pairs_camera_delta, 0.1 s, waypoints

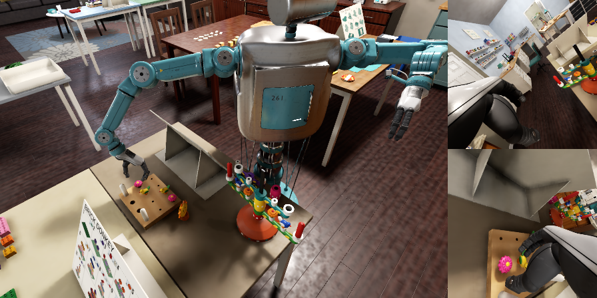R -385 118 1071, -14 85 51, 99 12 6, 53, tips 15 13 124, 21 81 126, 4 81 125. L 523 -56 756, -10 87 48, 50 -38 78, 59, tips 15 -10 125, 22 -84 126, 4 -84 126. Base. Camera 1628, -3 -74 -67

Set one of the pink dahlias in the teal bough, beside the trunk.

R: position x=+0 y=+3 z=+3 rotation rx=+0.0 ry=-0.1 rz=+0.3 grip=-1 thumb thumb_x=+0 thumb_y=+0 thumb_z=+0 index index_x=+0 index_y=+0 index_z=+0 middle middle_x=+0 middle_y=+1 middle_z=+0 | L: position x=+0 y=-1 z=+0 rotation rx=-0.2 ry=+0.2 rz=+0.0 grip=+1 thumb thumb_x=+0 thumb_y=+0 thumb_z=+0 index index_x=+0 index_y=+0 index_z=+0 middle middle_x=-1 middle_y=+0 middle_z=+0 | base forward=+0 left=+0 turn_left=+0.0
